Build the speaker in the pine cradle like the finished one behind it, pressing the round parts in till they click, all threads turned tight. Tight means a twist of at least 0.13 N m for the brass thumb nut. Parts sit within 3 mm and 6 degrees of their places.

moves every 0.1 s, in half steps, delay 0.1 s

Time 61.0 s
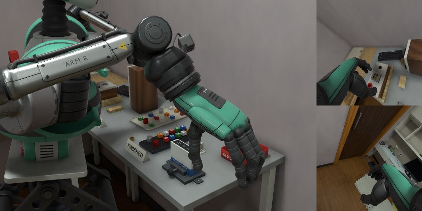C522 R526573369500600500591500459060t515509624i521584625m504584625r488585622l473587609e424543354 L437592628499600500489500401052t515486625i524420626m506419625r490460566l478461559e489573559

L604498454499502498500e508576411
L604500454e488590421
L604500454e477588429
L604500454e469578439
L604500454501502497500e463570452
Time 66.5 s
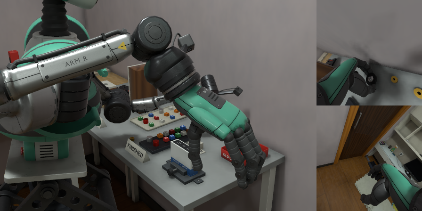C522 R526573369500600500591500459060t515509624i521584625m504584625r488585622l473587609e424543354 L553653572500600500488500401034t515478625i524429625m506428625r490460566l478461559e465618543

Lt501483496i499509498m500508498r500500497
Lr500500497l500500498
Ll500500498
L500498500r500500497l500499498
L500490500r500500497l501499498
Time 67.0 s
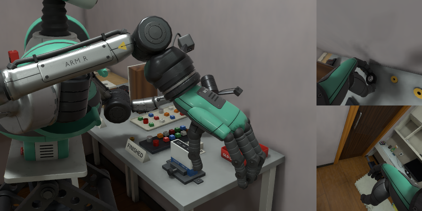C522 R526573369500600500591500459060t515509624i521584625m504584625r488585622l473587609e424543354 L554653572500600500488500401032t515477624i524429625m506429625r490460561l479460555e465618543

L500480500
L500466500r500499498l500499498
L498458501
L497458499
L499464498r499499498l500500499
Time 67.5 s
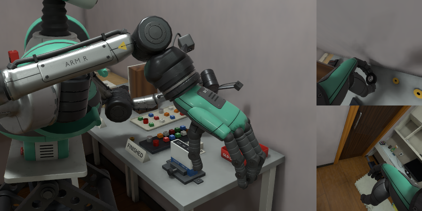C522 R526573369500600500591500459060t515509624i521584625m504584625r488585622l473587609e424543354 L553647572500600500488500401032t515477624i524429625m506429625r490459558l479459552e466617543

L502478499
L500492500
Lt502484496r500498499
hold
hold
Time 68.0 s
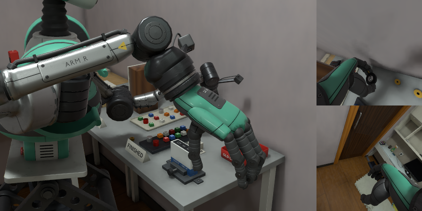C522 R526573369500600500591500459060t515509624i521584625m504584625r488585622l473587609e424543354 L553642572500600500488500401032t515477624i524429625m506429625r490458556l478459551e467616543

hold
Le499494520
L502498499e496484548
Le496474565
L498500501e498468569
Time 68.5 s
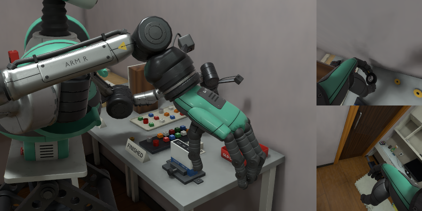C522 R526573369500600500591500459060t515509624i521584625m504584625r488585622l473587609e424543354 L554642571500600501488501401032t515476624i524429625m506429625r490457556l478459551e467615548

L498500501498500501500e498464566
L500500500e501458559
L499500498e502454557
Le503450551
L498500501e505450547
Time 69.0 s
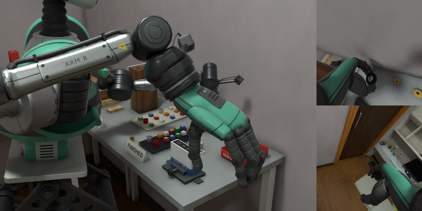C522 R526573369500600500591500459060t515509624i521584625m504584625r488585622l473587609e424543354 L554642571500600501488501401032t515476624i524429625m506429625r490457556l478459551e467605565

Le506446542
L498500501e507446536
L499498498498500501500e511442531
L499500498e512442526
L498500501e512442521
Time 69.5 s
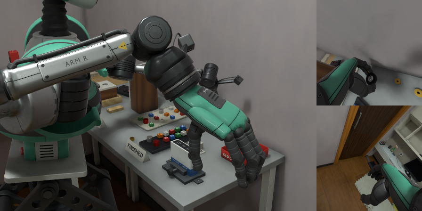C522 R526573369500600500591500459060t515509624i521584625m504584625r488585622l473587609e424543354 L554642571500600501488501401032t515476624i524429625m506429625r490457556l478459551e469590575

Le512440518
L500500500498500501500e513442513
L500500500e509462506
Le502484503
hold
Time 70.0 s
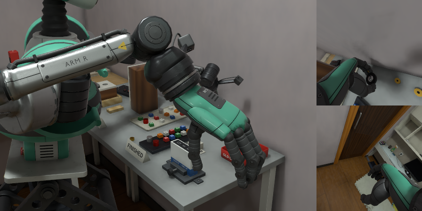C522 R526573369500600500591500459060t515509624i521584625m504584625r488585622l473587609e424543354 L554642572500600500488500401032t515476624i524429625m506429625r490457556l478459551e472576579

hold
L500498500
L500490500
L499464498
L499432498
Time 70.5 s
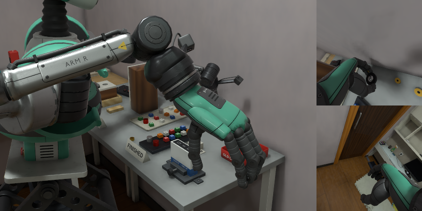C522 R526573369500600500591500459060t515509624i521584625m504584625r488585622l473587609e424543354 L554642572500600500488500401032t515476624i524429625m506429625r490457556l478459551e472576579

L500406500t500484496m499508497
L500392500e498456511
L500388500e500452507
L497388499e501456504
L495388503e502458503
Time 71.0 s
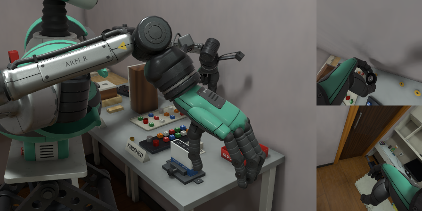C522 R526573369500600500591500459060t515509624i521584625m504584625r488585622l473587609e424543354 L554617572500600500488500401032t515476624i524430625m506429625r490457556l478459551e471567582

L485392510e496460508
L465404526500498500500e471460522
L441424542e447458536
L421456555e422470545
L411484564
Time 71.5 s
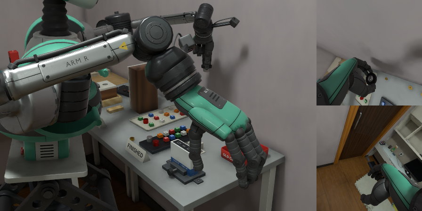C522 R526573369500600500591500459060t515509624i521584625m504584625r488585622l473587609e424543354 L547591577501600500489500401032t515476624i524430625m505429625r490457556l478459551e465555587

L410494567
L409502566
L409498566
L409500566
L409500566
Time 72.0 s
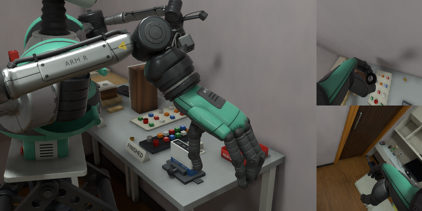C522 R526573369500600500591500459060t515509624i521584625m504584625r488585622l473587609e424543353 L522589594501600500489500401032t515476624i524430625m505429625r490457556l478459551e438555597

L409500566501498502500
L409500566
L411500564
L409498566
L409498566e406506471
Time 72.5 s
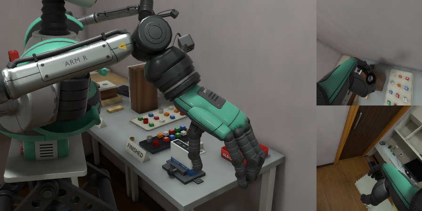C522 R526573369500600500591500459060t515509624i521584625m504584625r488585622l473587609e424543353 L498589612500600501489501401032t515476624i524430625m506429625r490457556l478459551e410556596

L409500566e416514467
L411500564e420508462
L411498564e428506461
L409500566e435506460
L410500567
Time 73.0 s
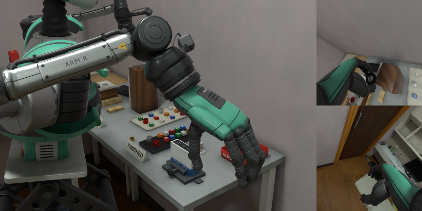C522 R526573369500600500591500459060t515509624i521584625m504584625r488585622l473587609e424543354 L474589630500600501489501401032t515476624i524430625m506429625r490457556l478459551e388558587

L409502566
L412498566502498499500
L412504566
L412518563e471512471
L421538558
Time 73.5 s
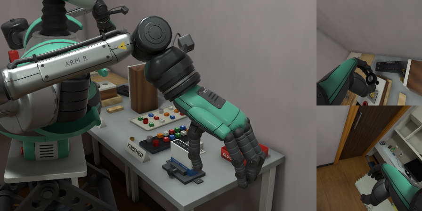C522 R526573369500600500591500459060t515509624i521584625m504584625r488585622l473587609e424543354 L449589648500600501490501401032t515476624i524430625m505429625r490457556l478459551e375559577

L442568543
L463592527
L483606511e491512489
L497608502e498516497
L502598499502498499500e505516504
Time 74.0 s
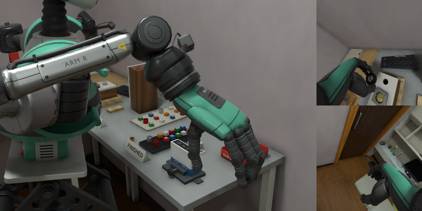C522 R526573369500600500591500459060t515509624i521584625m504584625r488585622l473587609e424543354 L435609658500600501490501401032t515476624i524430625m505429625r490457556l478459551e371562572

L502584499
L502562499
L502544499
L501522497
hold
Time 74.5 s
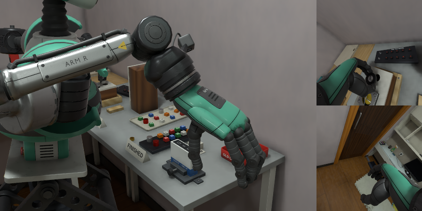C522 R526573369500600500591500459060t515509624i521584625m504584625r488585622l473587609e424543354 L435629658500600502491502400032t515476624i524430625m505429625r490457556l478459551e372564573

L500498500
hold
hold
L505498504
L512498507
L514500507
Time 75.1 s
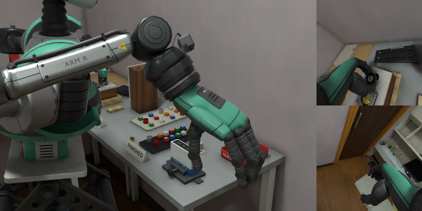C522 R526573369500600500591500459060t515509624i521584625m504584625r488585622l473587609e424543354 L436630658500600502491502400032t515476624i524430625m505429625r490457556l478459551e372564574

L512500507
L508498504
hold
hold
hold
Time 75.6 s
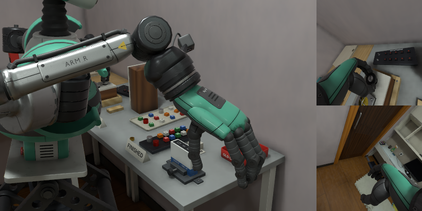C522 R526573369500600500591500459060t515509624i521584625m504584625r488585622l473587609e424543354 L438630660500600502491502400032t515476624i524430625m505429625r490457556l478459551e374564576

L500504500
L500506500
L500508500
L499506498
L499504498
hold
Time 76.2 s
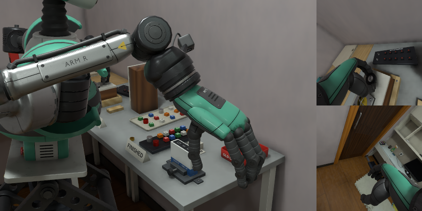C522 R526573369500600500591500459060t515509624i521584625m504584625r488585622l473587609e424543354 L438631660500600502491502400032t514477624i524430625m505429625r490457556l478459551e374564576

hold
hold
L500508500
L500514500t500488498i499507499m501506499
L501510502t500496500i500502500m500502500
L501504502500502500500t500501500i500499500m500499500
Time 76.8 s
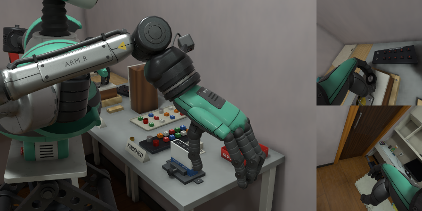C522 R526573369500600500591500459060t515509624i521584625m504584625r488585622l473587609e424543354 L438633660500600502491502400032t514477624i524430625m506429625r490457556l478459551e375565576

Lt500501500i500498500
Lt500501500i500498500m500498500
Lt500502500i500497500m500497500
Lt501505500i500496500m500495500r500501501l500501501
Li500496500m500497500r500501502l500501504
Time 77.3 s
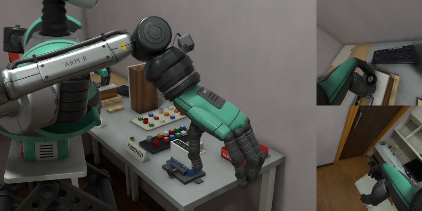C522 R526573369500600500591500459060t515509624i521584625m504584625r488585622l473587609e424543354 L438634660500600502490502401037t514479625i524427626m506426625r490457556l478459551e375565576

Lt501505500r500502506l500501503
Lt501503499r500501504l501501506
Lr500503504l501501504
L500500500500498500500t500499500r500501505l501501504
L500494500
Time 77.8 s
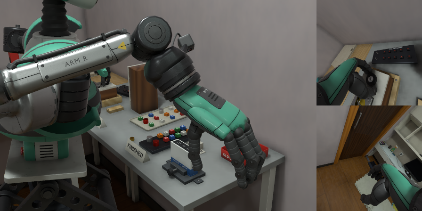C522 R526573369500600500591500459060t515509624i521584625m504584625r488585622l473587609e424543354 L438634660500600502490502401046t515485624i524423626m506423625r490459561l478460557e375565576

L500482500r500499503
L499476498t500496500i500506500m501505500l500500501
L499480496497502499500t500490500i500511500m501511500r500500501
L499488496496502501500t500488500i500513500m500512500e499504498
Lt500489500i500506500m500505500
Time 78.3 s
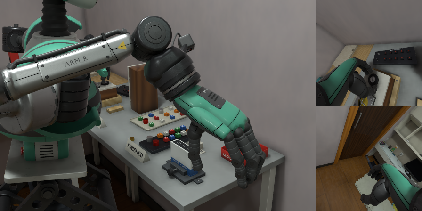C522 R526573369500600500591500459060t515509624i521584625m504584625r488585622l473587609e424543354 L438630659500600501490501401037t515480624i524429626m507428625r490460566l479461560e374564576

Lt500496500i500504500m500505500
Lt500497500
Lt500497499i499504499m500503499l500500499
Lt500499500i500501500m500501500l501500500
Lt500499500
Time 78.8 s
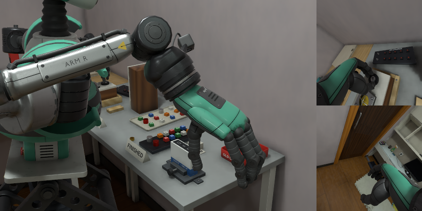C522 R526573369500600500591500459060t515509624i521584625m504584625r488585622l473587609e424543354 L438629659500600500490500401017t515469624i524438625m506437625r490460566l478461559e374564576

Li500499500
L500502500
L500508500
L500514500
L500514500
L500514500
L500516500
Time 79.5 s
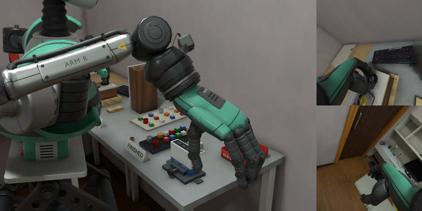C522 R526573369500600500591500459060t515509624i521584625m504584625r488585622l473587609e424543354 L438631659500600500490500401017t515469624i524437625m506438625r490460566l479461560e374565576

L499522498
L499526498m500498501
L497530499
L497528499496500501500
L497520499i501498502m500497502
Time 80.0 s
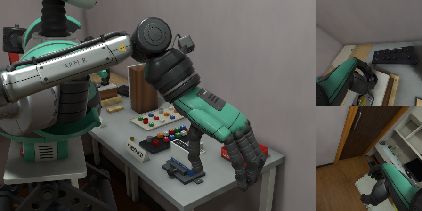C522 R526573368500600500591500459060t515509624i521584625m504584625r488585622l473587609e424543354 L438632659501600502490502401016t515470624i523439624m506439624r490460566l479461560e375565576

L497506499
L499492498t500506500i501491502m500490502
L499484498t500512500i501483501m500483501
L500480500t500513500i500483499m500484499
Li499492499m500493499
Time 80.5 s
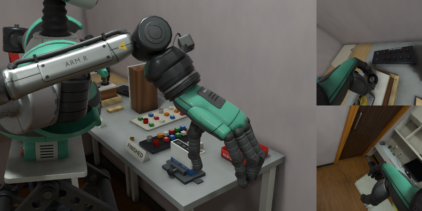C522 R526573370500600500591500459060t515509624i521584625m504584625r488585622l473587609e424543354 L438631659500600500490500401029t515474624i524430627m506429626r490460566l479461560e374564576

Li499499499
Lm500502500
hold
hold
L498498501
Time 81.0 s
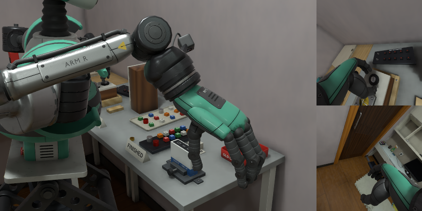C522 R526573369500600500591500459060t515509624i521584625m504584625r488585622l473587609e424543354 L438629659500600500490500401045t515483624i524423625m506423625r490460566l479461560e374564576

L499500503
L499510503
L500518500e504512502
L500522500e504512502
L500520500t500497500i500503500m500503500
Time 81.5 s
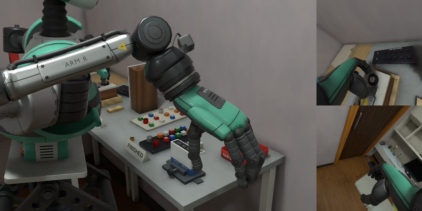C522 R526573369500600500591500459060t515509624i521584625m504584625r488585622l473587609e424544354 L438632660500600500490500401045t515483624i524423625m506423625r490460566l479461560e375564576

L500510500t500495500i500505500m500505500
Li500505500m500505500
L500500500t500496500i500505500m500505500
Lt500496500i500505500m500502500
Lt500496500i500501500m500499500
Lt500497499i500501499m500502499
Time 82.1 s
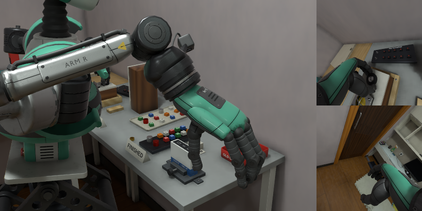C522 R526573369500600500591500459060t515509624i521584625m504584625r488585622l473587609e424544354 L438634660500600500490500401035t515478625i524428625m506427625r490460566l479461560e375565576

Lt500493499i500503499m500504499r500499498l500500498
Lt501490498i499506499m500507498r500500497l500500497
hold
Lt501489498i499507499m500507499r500500497l501500497
L500498500r500500497
L500494500l501499498
L500492500m500506498r500500497l500500498
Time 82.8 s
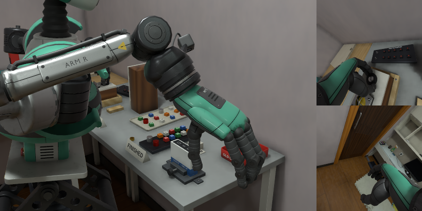C522 R526573369500600500591500459060t515509624i521584625m504584625r488585622l473587609e424544354 L438634660500600500490500401033t515477624i524430625m506429626r490460562l479461556e375565576

L499492498
Lt501488498m500507498r500500497l500500498
L499500498t500496499i500502500m500504499r500499498
Lt500497499i500502500l500499499
Lt500496499m500505499r499498500
